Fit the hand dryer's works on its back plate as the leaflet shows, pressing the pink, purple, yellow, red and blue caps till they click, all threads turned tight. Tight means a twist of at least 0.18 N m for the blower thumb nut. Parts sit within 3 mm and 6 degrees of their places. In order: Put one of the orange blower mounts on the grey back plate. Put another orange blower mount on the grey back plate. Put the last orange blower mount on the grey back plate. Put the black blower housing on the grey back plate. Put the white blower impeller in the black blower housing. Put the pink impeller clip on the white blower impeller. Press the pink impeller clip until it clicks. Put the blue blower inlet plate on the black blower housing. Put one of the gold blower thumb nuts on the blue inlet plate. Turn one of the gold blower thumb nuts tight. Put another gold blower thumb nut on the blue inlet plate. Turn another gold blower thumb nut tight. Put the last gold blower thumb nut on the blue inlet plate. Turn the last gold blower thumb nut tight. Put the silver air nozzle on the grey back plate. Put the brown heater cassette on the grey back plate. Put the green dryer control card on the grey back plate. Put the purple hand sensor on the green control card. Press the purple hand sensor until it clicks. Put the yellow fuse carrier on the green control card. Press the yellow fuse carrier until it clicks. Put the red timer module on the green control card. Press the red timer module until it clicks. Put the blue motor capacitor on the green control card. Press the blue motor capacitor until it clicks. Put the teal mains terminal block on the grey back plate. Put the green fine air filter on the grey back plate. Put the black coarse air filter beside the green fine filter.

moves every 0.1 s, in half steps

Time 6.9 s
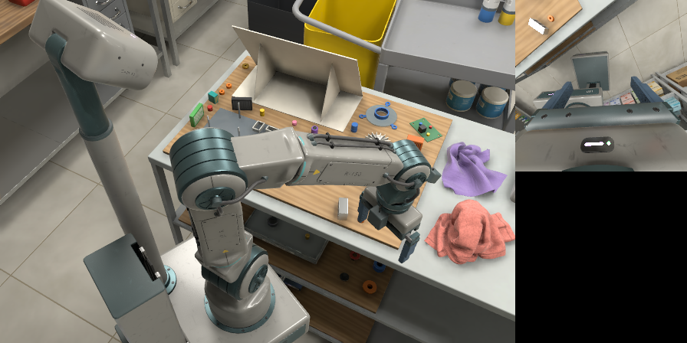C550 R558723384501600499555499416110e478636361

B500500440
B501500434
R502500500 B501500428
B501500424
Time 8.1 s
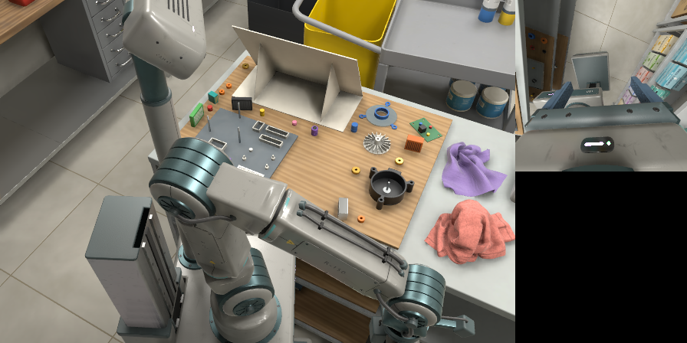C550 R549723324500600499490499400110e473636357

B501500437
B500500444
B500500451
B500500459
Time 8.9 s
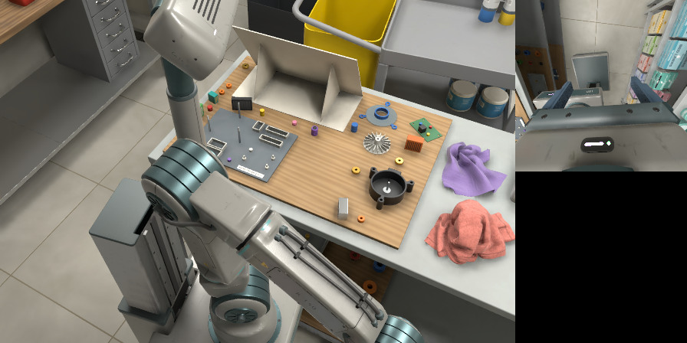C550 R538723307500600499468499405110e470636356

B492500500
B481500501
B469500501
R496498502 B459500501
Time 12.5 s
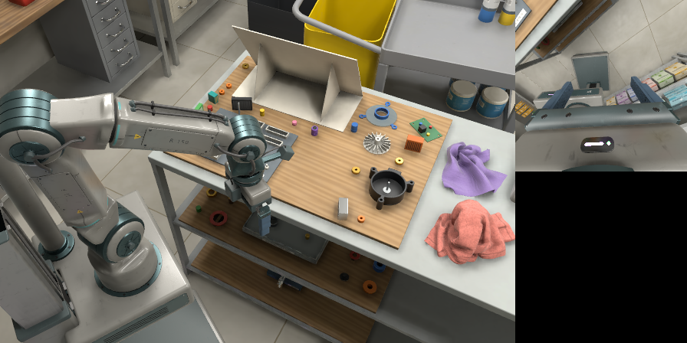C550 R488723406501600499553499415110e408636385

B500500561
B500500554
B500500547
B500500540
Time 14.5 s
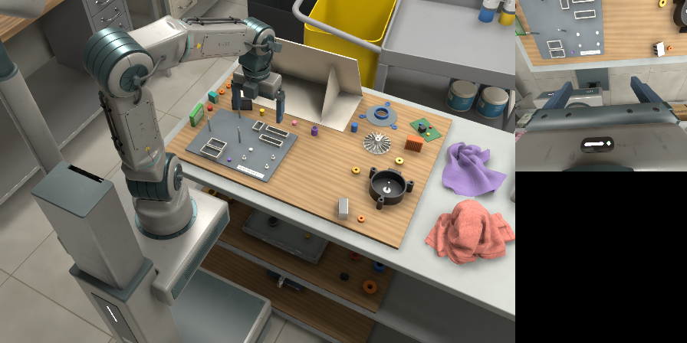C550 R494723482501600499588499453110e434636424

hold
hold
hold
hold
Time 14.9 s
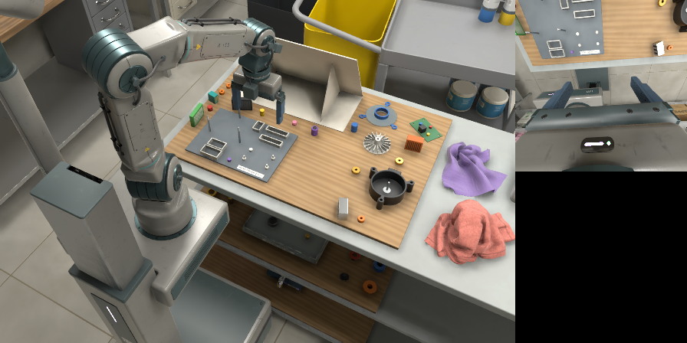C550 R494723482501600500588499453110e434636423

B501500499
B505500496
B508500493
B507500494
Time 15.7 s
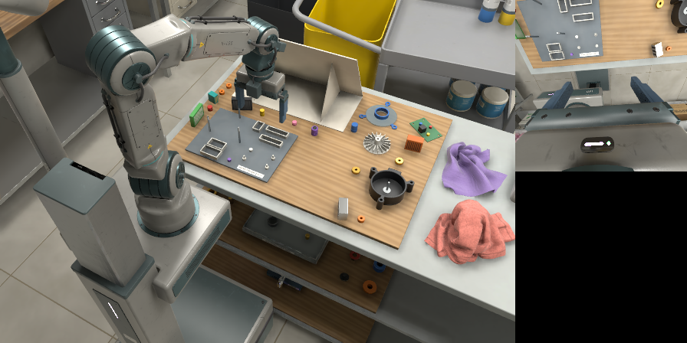C550 R496723483501600500588499452110e435636425

hold
hold
R502476506500506500500 B500500500
R504454516500516500500
R513450542500540500500
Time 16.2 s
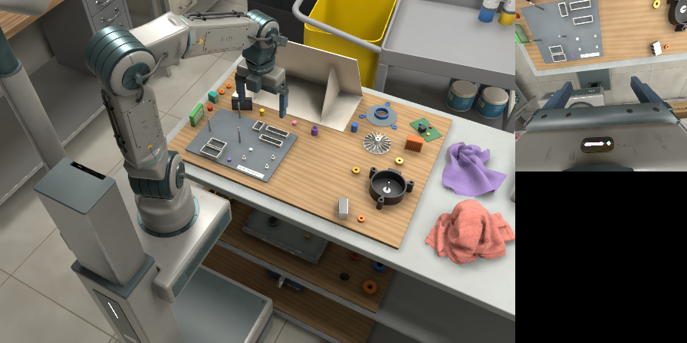C550 R496718485501600500585499447110e435636425

R520460569500566500500
R525472585500578500500
R527482585500582502500
R527486585500584502500
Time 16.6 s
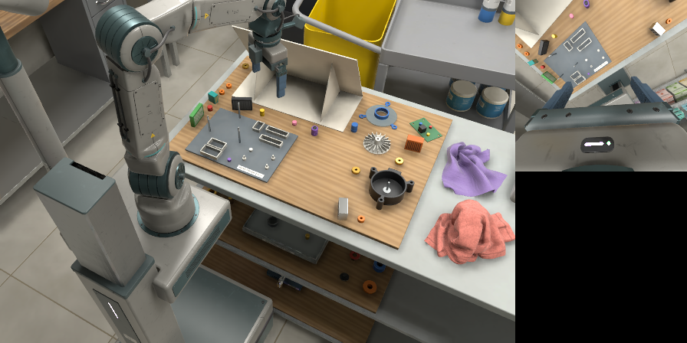C550 R501711501500600499544499410110e438635443

R527486587500584500500
R525486587500584498500
R525486585500582500500
R527486587502582500500
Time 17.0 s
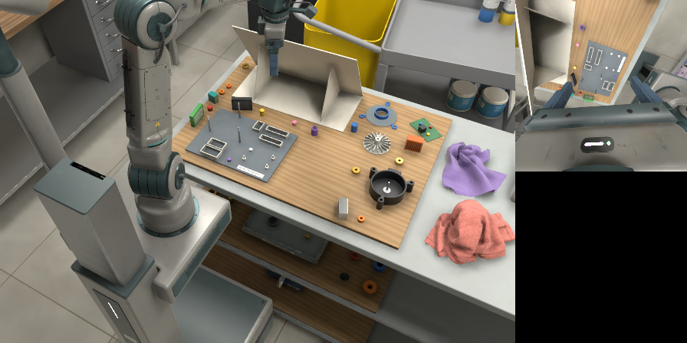C550 R506709518500600499490499401110e442638462

R527486587502584498500e513530590
R525486585500584498500
R525486587500582500500
R527486587502582500500
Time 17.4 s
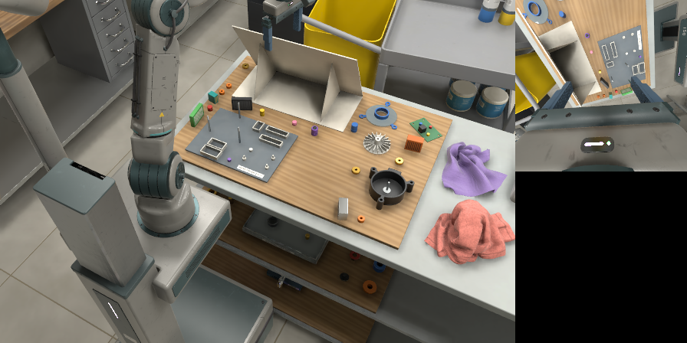C550 R512705540500600499427499432110e445646482

R529486585502584498500
R527484585502584498500
R527486587500584500500
R527496585500582500500
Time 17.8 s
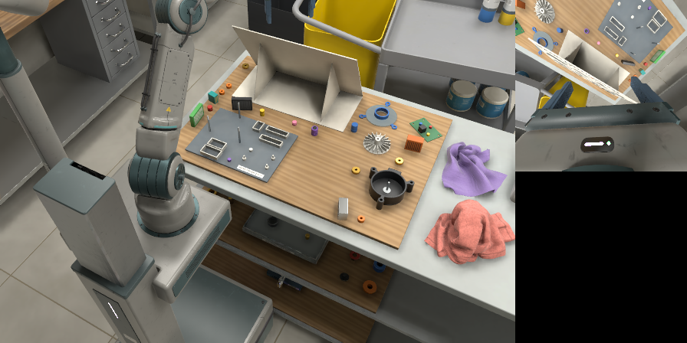C550 R517702559500600499401500489110e454660500

R524508577502574500500
R515524548502546500500
R506536516500518500500
R500524502
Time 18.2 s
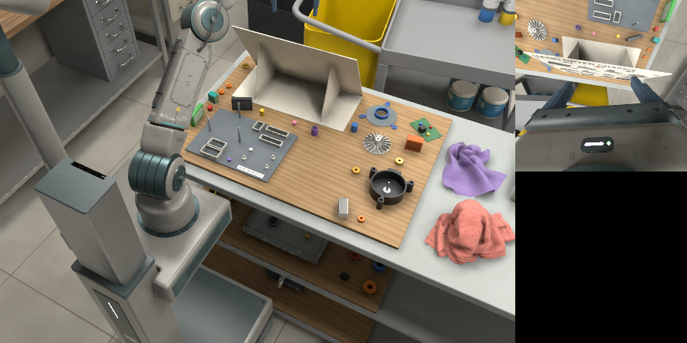C550 R521707570500600499403500525110e462671508

hold
R502500500502500500500
hold
hold
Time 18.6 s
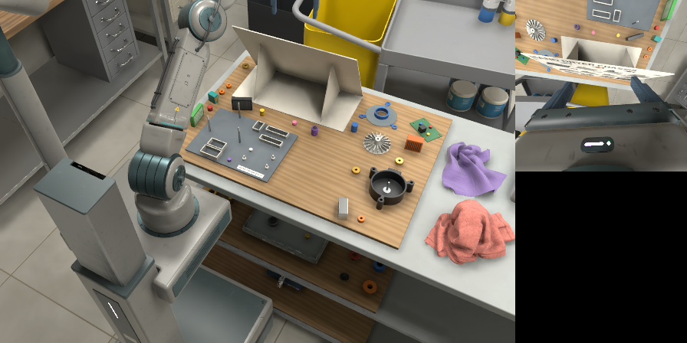C550 R520708570500600500403500525110e461671508

R507512478500496500500
R517528453500494500500
R524538429500490500500
R530546415500488500500
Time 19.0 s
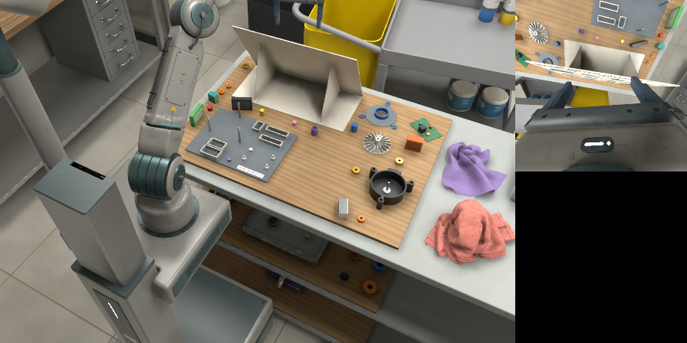C550 R524713561500600500402500521110e457665504

R531552411500486500500
R531552409500486500460
R531552409500486498460
R531552409500486498460e499480476
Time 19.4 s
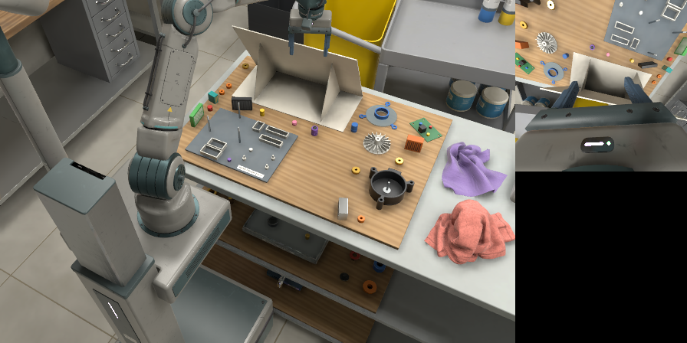C550 R531725541500600500401500510071e455657497

R529552411500486500465
R531552411498486500500
R531552409498486500500
R531552409500488500500
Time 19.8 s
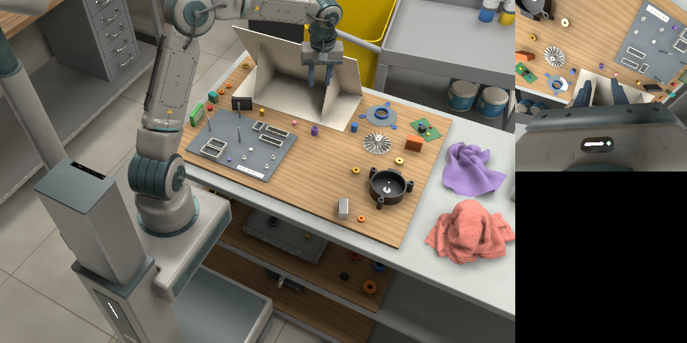C550 R537735524500600500400500500036e458655492

R529552411500488500500
R529552411500486500500
R531552411500486500500
R531552411500486500500
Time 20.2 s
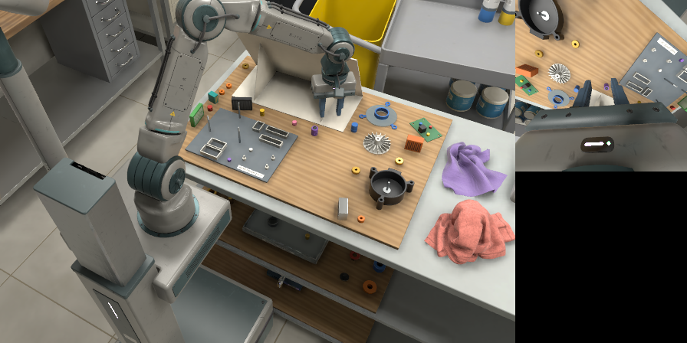C550 R544748502500600500401500489036e465654487

R531554411498486498500
R531552409498486498500
R529552411500486500500
R531552411500486500500
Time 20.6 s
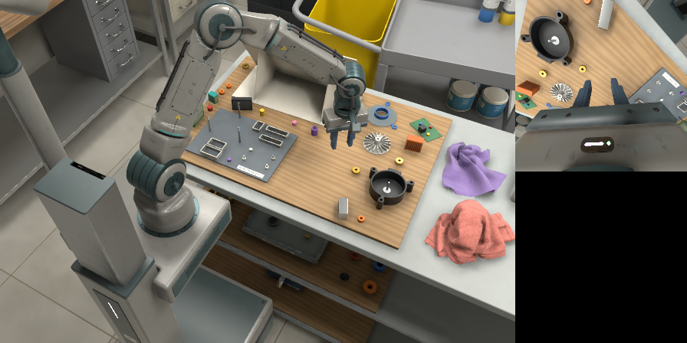C550 R551760482500600500402500478036e475657483

R531552409500486500500
R531552409500486500500
R529552411500486500500
R531552411500486498500
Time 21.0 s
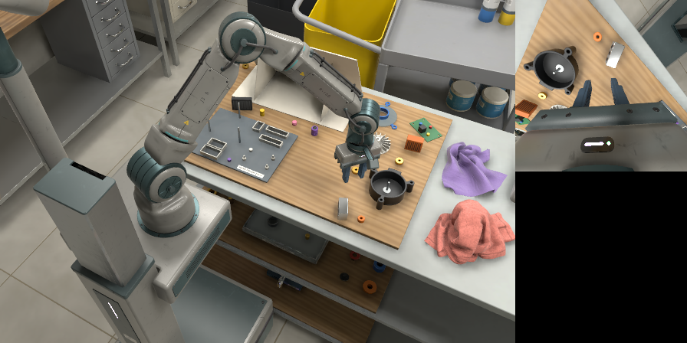C550 R558772463499600500405499467036e488662476

R530554415500488498500
R526556423498490500500
R517554451498492500500
R507548480
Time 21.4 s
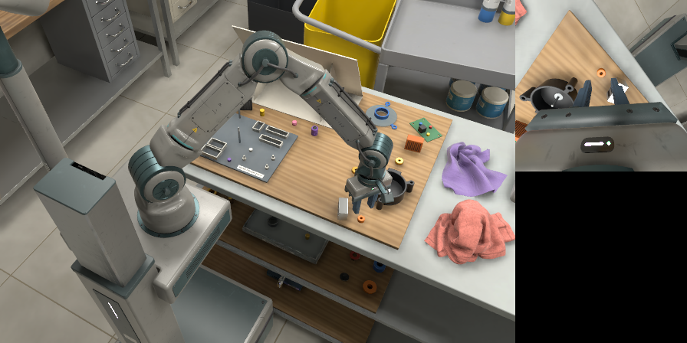C550 R564784447499600500408499460036e499669469

R500528496
hold
R500498500
hold
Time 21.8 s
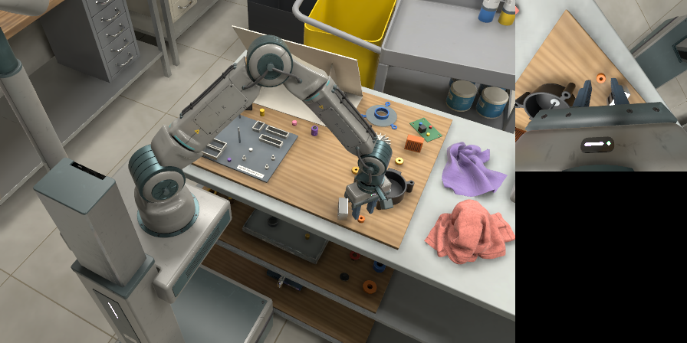C550 R564787447500600500409500460036e501671468

hold
hold
R498516502
R498532502502500500500
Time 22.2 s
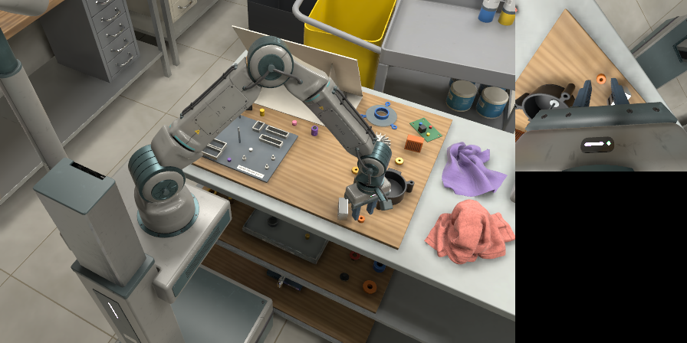C550 R564790447500600500409500460036e501672468

R498536500
R500530500
R500518500
hold
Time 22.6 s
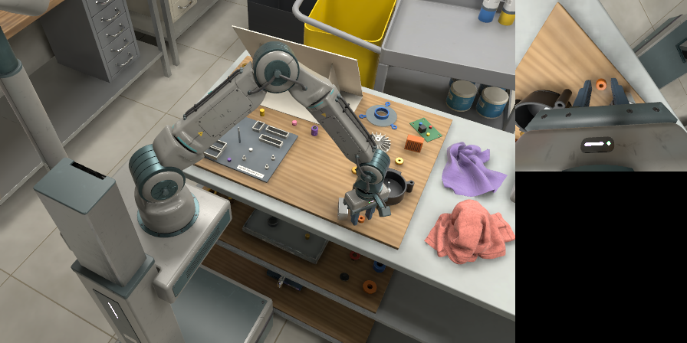C550 R564795447500600500409500460036e504675468

hold
R500500500500500500474
hold
hold
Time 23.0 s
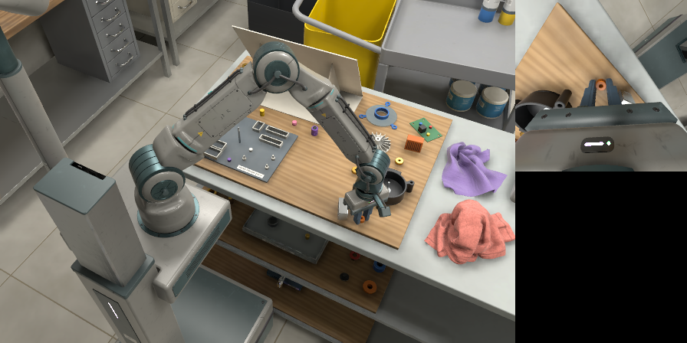C550 R564795447500600500409500460019e504675468

hold
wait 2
R498476502
R494450506500498500500
R479430519500496500500
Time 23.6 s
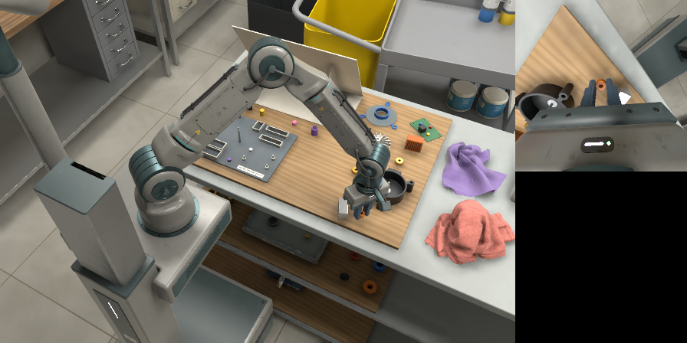C550 R563790447500600500409500459019e501672468

R461428533500494500500
R441446550500492500500
R430468560500490500500
R424482566500490502500
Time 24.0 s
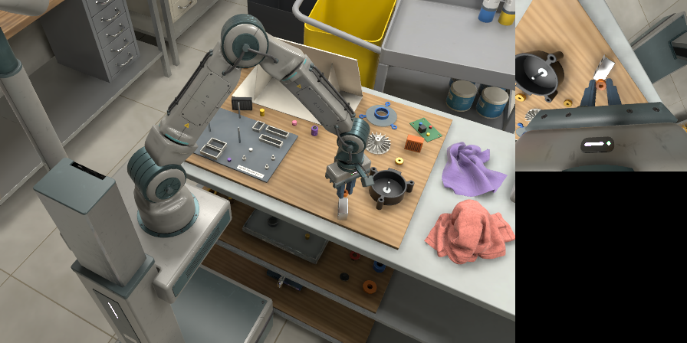C550 R549778459501600500412501453019e488660472

R424488566500490502500
R422492566500488500500
R422492566500488500500
R422492568500488502500
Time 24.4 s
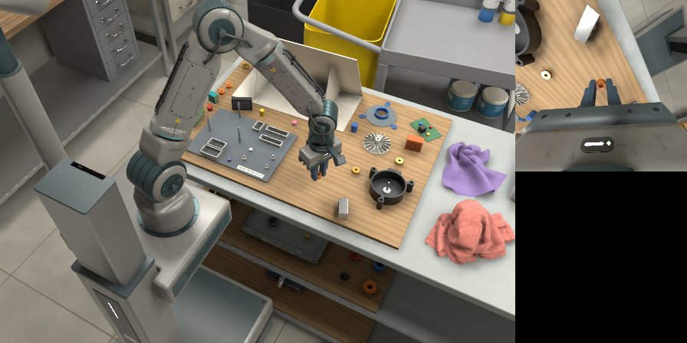C550 R532776474500600500416501445018e474652475

R424492568500488502500
R424492566500490500500
R422492566500490500500
R424492568500488500500
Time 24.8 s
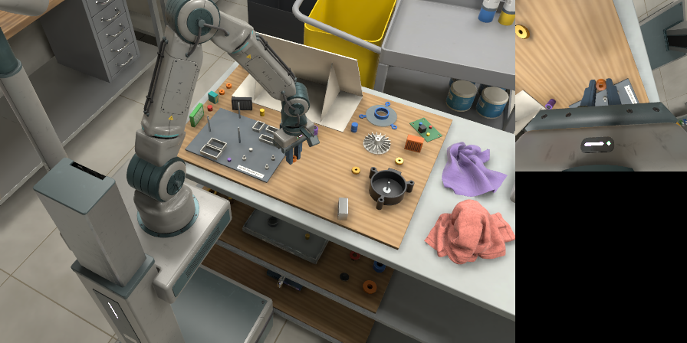C550 R515774488501600500421501438018e461648477

R424492568500488502500
R422492566500490502500
R422492566500488500500
R424492566500488500500
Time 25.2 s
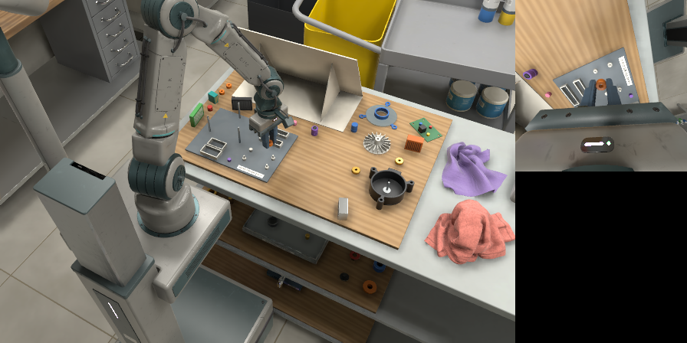C550 R498772503501600500427500432018e449645478

R424490568500490500500
R424490568500490502500
R424492566502488502500
R434494558502490500500
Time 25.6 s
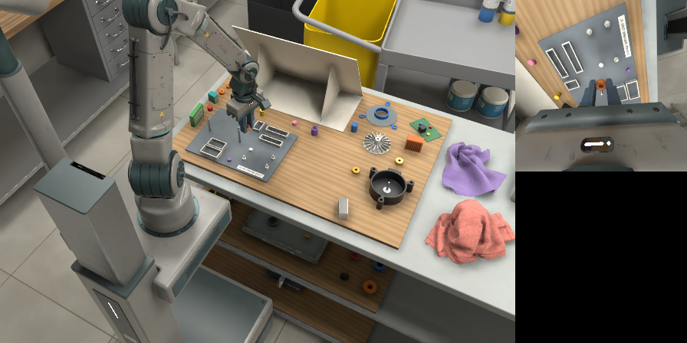C550 R481770517500600500433500426018e440644479

R445498548500492500500
R469512529
R490526510500498500500
R500520500
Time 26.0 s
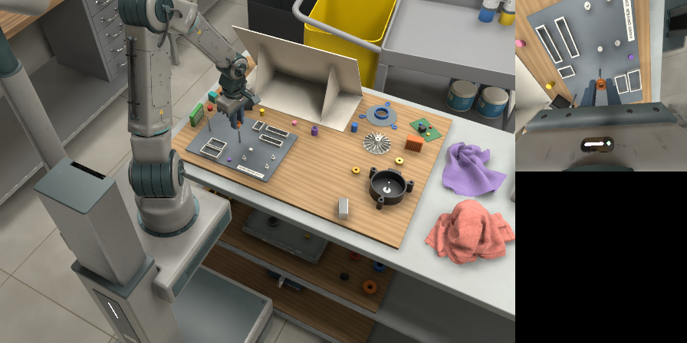C550 R475773523501600500435500424018e437645483

hold
hold
hold
R502506504
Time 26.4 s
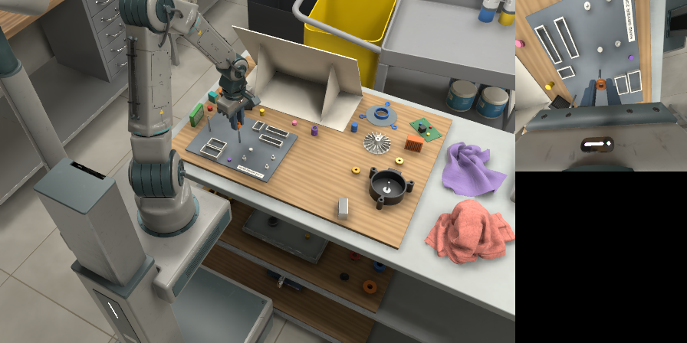C550 R476774523501600500435501424018e437645483

R504512506500500502500
R504516504
R502518500
R500530500
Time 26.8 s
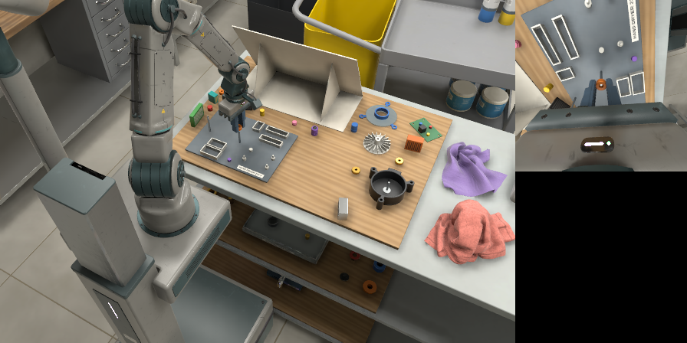C550 R476778523500600500435500424018e439647486

R500540500
R500546500
R500544500
R500540500
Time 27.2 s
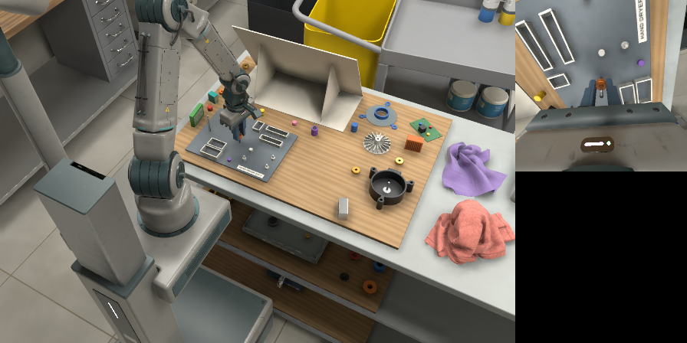C550 R476788523499600500435500424018e443652493

R500536500
R500528500
R500518500
R500508500
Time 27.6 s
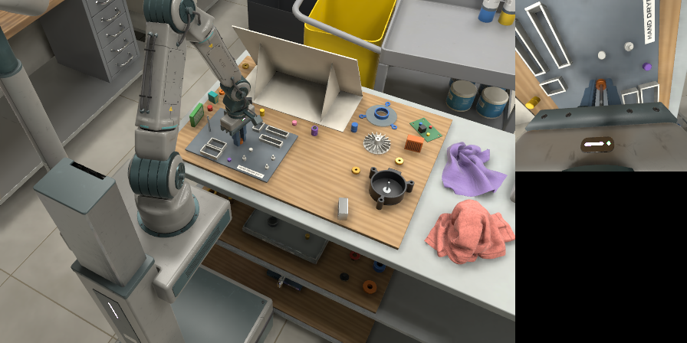C550 R476793523499600500435500424018e446655497

hold
hold
R500502498500500500510
hold
hold
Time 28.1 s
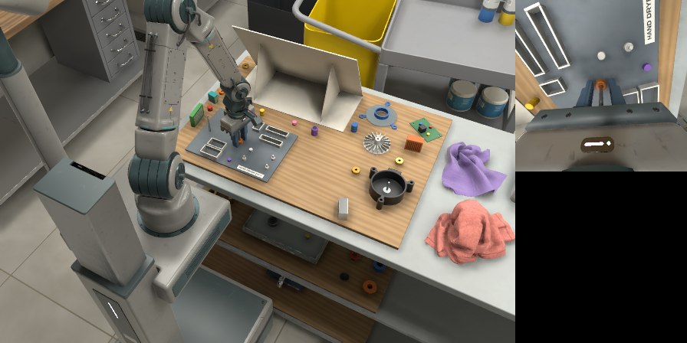C550 R476793523500600500435500424028e446655497

hold
R500486500
R500460502
R500432500
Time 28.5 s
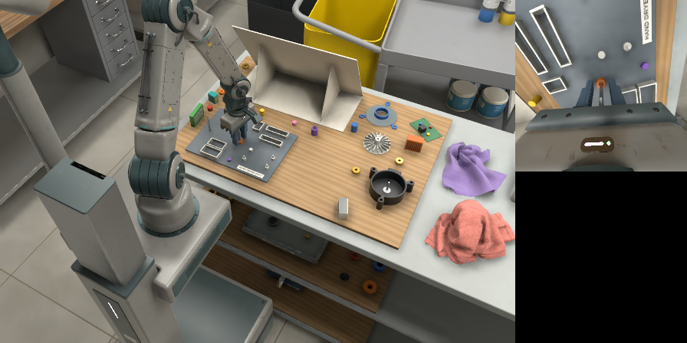C550 R476791523499600500435500424028e444653495

R500410500
R492412516
R481434545498496498500
R472466573496492494500
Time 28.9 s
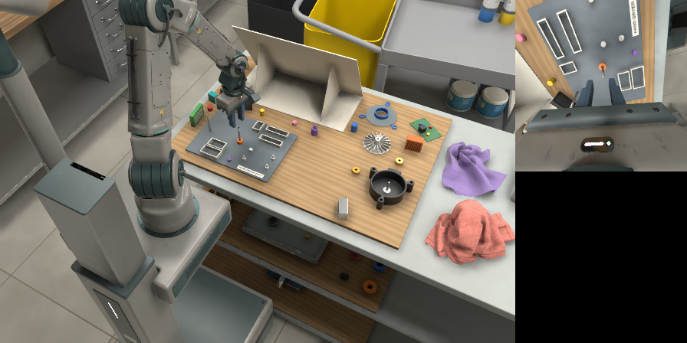C550 R474772527500600500436500423028e436646485

R465498591494490494500
R461516597494490494500
R461520597496490494500
R461518595498488494500e462548561
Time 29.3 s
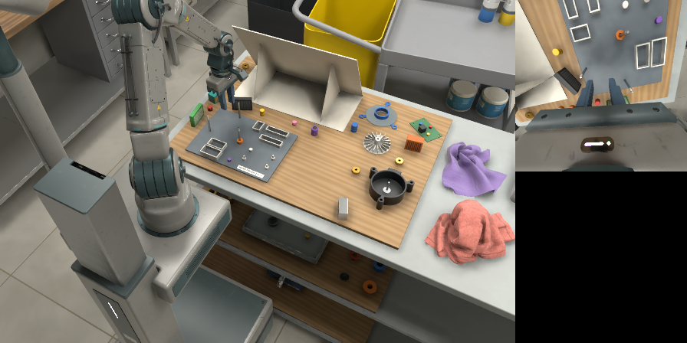C550 R466773548505600496442500419028e428653497

R461518597498488494500
R463518599496490494500
R465518597496490494500
R475520597498490494500
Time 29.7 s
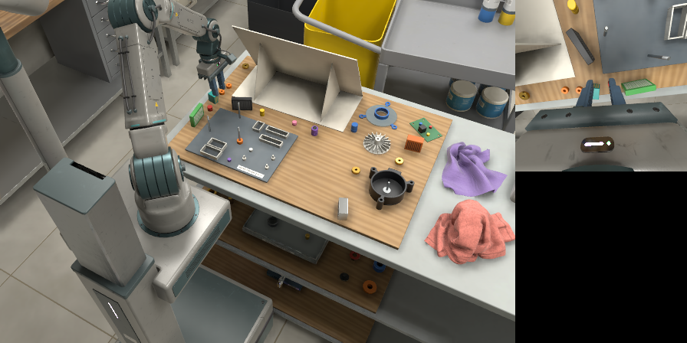C550 R458777569510599493449499414028e421666509

R491522600500492494500
R517522598500494496500
R543524587500496498500
R550526563
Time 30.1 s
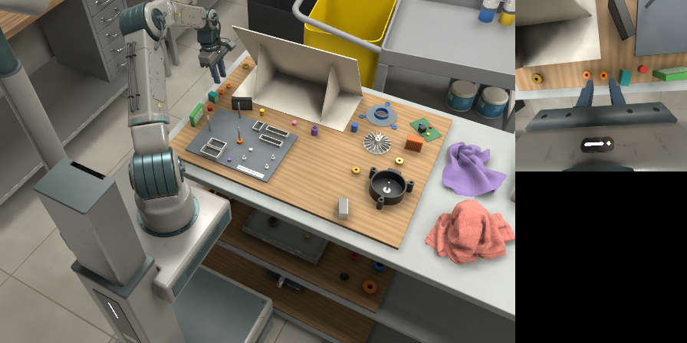C550 R458781588514599493453500412028e423682522

R535532533
R516526512
R504514504
R502502502
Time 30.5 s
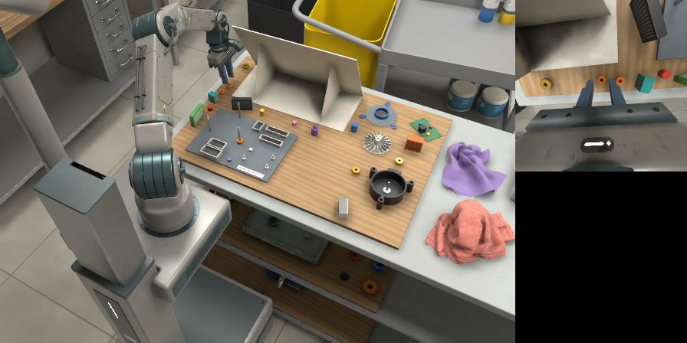C550 R465787594514599493453500412028e427689526

hold
hold
hold
R500516498500498500500
R502532498
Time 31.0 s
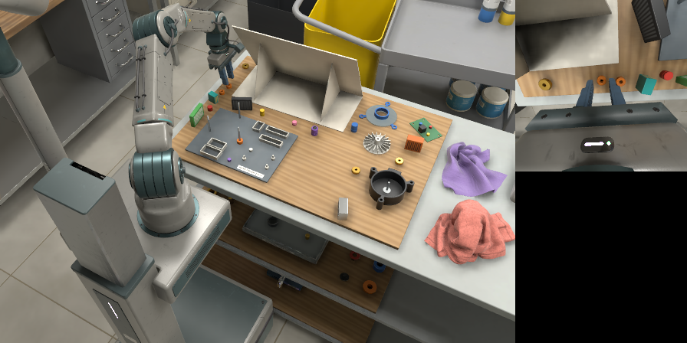C550 R465789594514599493453500411028e427690526

R502536498
R500530498
R500516500
R500506500
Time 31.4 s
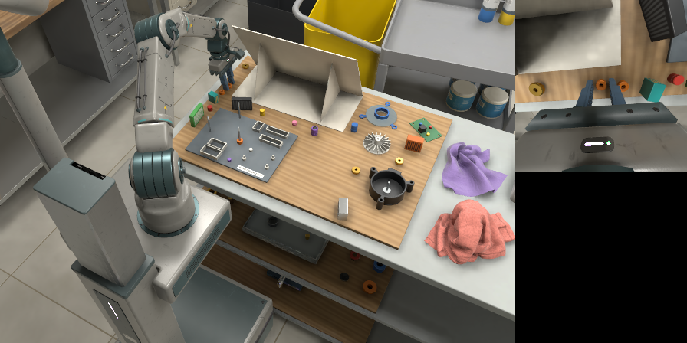C550 R465795594514599493454500411028e427693527

hold
R500500498498500500481
hold
hold
hold
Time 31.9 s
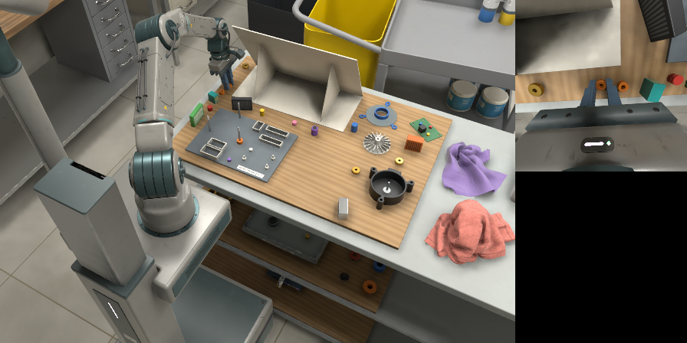C550 R465795594514599492453500411019e427693528

hold
hold
R498476500
R494452496
R479436483
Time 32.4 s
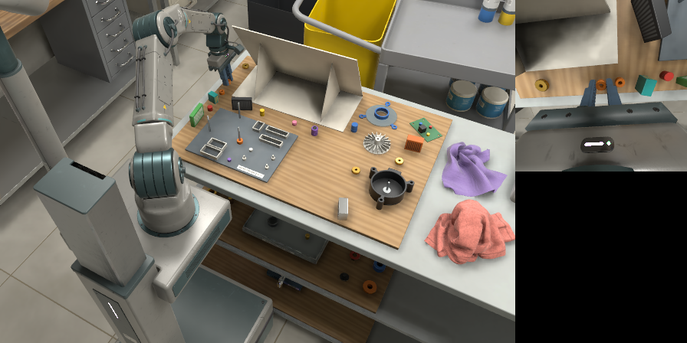C550 R464788593514599493454500411019e427690526

R465436465
R460446443
R468460425
R496466418
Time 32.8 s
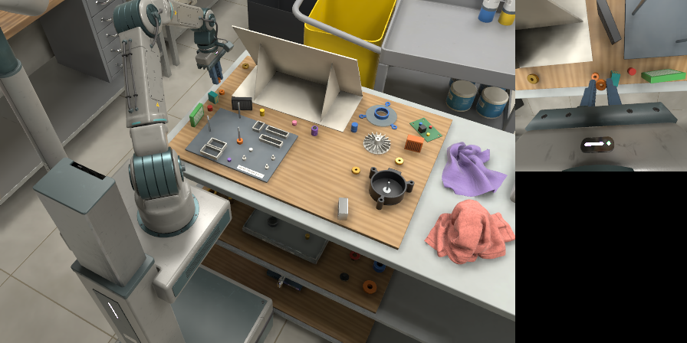C550 R456777580514599493454500411019e420675516

R526466417
R546466421
R556466422
R558468424
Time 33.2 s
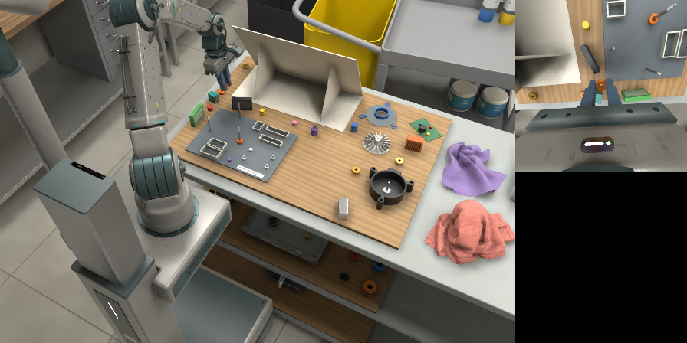C550 R467770563514599493454500411019e423662506

R554472428
R544492441
R533516459
R517530479
